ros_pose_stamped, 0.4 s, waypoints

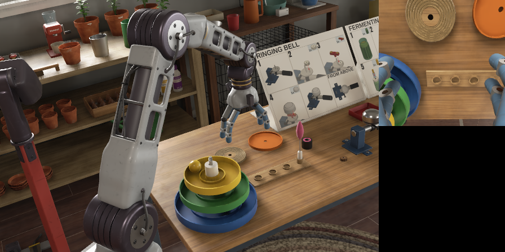R 861 55 134, -1 -1 -100, 92 -40 -1, 123, tips 18 -70 147, 18 69 147, -18 69 147, -18 -69 147. Base. Camera -135 -679 835, 63 62 -48, 65 -75 -12
pose: {position: {x: 0.8611, y: 0.0554, z: 0.1340}, orientation: {x: 0.836, y: 0.549, z: -0.006, w: 0.000}}
gripper: {position: 0.1228}
thumb: {thumb_x: 0.0184, thumb_y: -0.0697, thumb_z: 0.1469}
index: {index_x: 0.0184, index_y: 0.0690, index_z: 0.1469}
middle: {middle_x: -0.0184, middle_y: 0.0690, middle_z: 0.1471}
ring: {ring_x: -0.0184, ring_y: -0.0689, ring_z: 0.1469}
base: {forward: 0.0000, left: 0.0000, turn_left: 0.000}

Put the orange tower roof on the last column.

pose: {position: {x: 1.0058, y: 0.0801, z: 0.0585}, orientation: {x: 0.903, y: 0.430, z: -0.001, w: 0.004}}
gripper: {position: 0.1261}
thumb: {thumb_x: 0.0184, thumb_y: -0.0720, thumb_z: 0.1470}
index: {index_x: 0.0184, index_y: 0.0724, index_z: 0.1470}
middle: {middle_x: -0.0184, middle_y: 0.0724, middle_z: 0.1472}
ring: {ring_x: -0.0184, ring_y: -0.0723, ring_z: 0.1470}
